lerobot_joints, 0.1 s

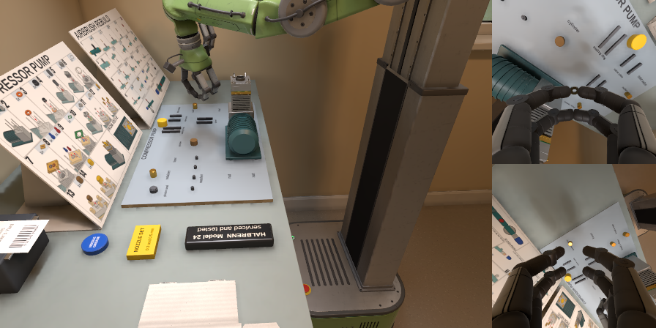R joints 8 -16 73 53 125 142 -34, 492 -255 1010, 0 0 -100, -87 49 0, 26, tips 18 -21 147, 18 21 147, -18 21 147, -18 -21 147. L joints -26 2 52 42 147 125 -66, 467 -46 930, -15 -14 -98, 64 -77 1, 8, tips 18 12 131, 18 -12 131, -18 -6 129, -18 6 129. Torso joints 830. Base. Camera 389 846 1278, -4 -83 -55, -100 5 0
{"right_j1.pos": 7.9, "right_j2.pos": -15.9, "right_j3.pos": 72.8, "right_j4.pos": 52.8, "right_j5.pos": 124.8, "right_j6.pos": 141.7, "right_j7.pos": -33.6, "right_grip.pos": 21, "right_thumb_x.pos": 18.5, "right_thumb_y.pos": -21.1, "right_thumb_z.pos": 146.9, "right_index_x.pos": 18.4, "right_index_y.pos": 21.2, "right_index_z.pos": 146.9, "right_middle_x.pos": -18.4, "right_middle_y.pos": 21.2, "right_middle_z.pos": 146.5, "right_ring_x.pos": -18.4, "right_ring_y.pos": -20.9, "right_ring_z.pos": 146.5, "left_j1.pos": -26.3, "left_j2.pos": 2.4, "left_j3.pos": 51.7, "left_j4.pos": 42.3, "left_j5.pos": 147.2, "left_j6.pos": 125.0, "left_j7.pos": -66.2, "left_grip.pos": 6, "left_thumb_x.pos": 18.4, "left_thumb_y.pos": 12.0, "left_thumb_z.pos": 131.2, "left_index_x.pos": 18.4, "left_index_y.pos": -12.0, "left_index_z.pos": 131.0, "left_middle_x.pos": -18.4, "left_middle_y.pos": -6.5, "left_middle_z.pos": 129.3, "left_ring_x.pos": -18.4, "left_ring_y.pos": 6.0, "left_ring_z.pos": 129.4, "t1.pos": 830.0, "forward.pos": 0.0, "left.pos": 0.0, "turn_left.pos": 0.0}

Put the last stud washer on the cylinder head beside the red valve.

{"right_j1.pos": 7.9, "right_j2.pos": -15.9, "right_j3.pos": 72.8, "right_j4.pos": 52.9, "right_j5.pos": 124.8, "right_j6.pos": 141.7, "right_j7.pos": -33.5, "right_grip.pos": 21, "right_thumb_x.pos": 18.5, "right_thumb_y.pos": -20.7, "right_thumb_z.pos": 146.2, "right_index_x.pos": 18.4, "right_index_y.pos": 22.0, "right_index_z.pos": 146.7, "right_middle_x.pos": -18.4, "right_middle_y.pos": 21.5, "right_middle_z.pos": 146.4, "right_ring_x.pos": -18.4, "right_ring_y.pos": -20.7, "right_ring_z.pos": 146.3, "left_j1.pos": -28.0, "left_j2.pos": -3.8, "left_j3.pos": 63.9, "left_j4.pos": 43.5, "left_j5.pos": 139.0, "left_j6.pos": 138.0, "left_j7.pos": -72.1, "left_grip.pos": 0, "left_thumb_x.pos": 18.4, "left_thumb_y.pos": 7.9, "left_thumb_z.pos": 128.9, "left_index_x.pos": 18.4, "left_index_y.pos": -5.4, "left_index_z.pos": 127.8, "left_middle_x.pos": -18.4, "left_middle_y.pos": -3.1, "left_middle_z.pos": 127.2, "left_ring_x.pos": -18.4, "left_ring_y.pos": 2.8, "left_ring_z.pos": 127.9, "t1.pos": 829.9, "forward.pos": 0.0, "left.pos": 0.0, "turn_left.pos": 0.0}
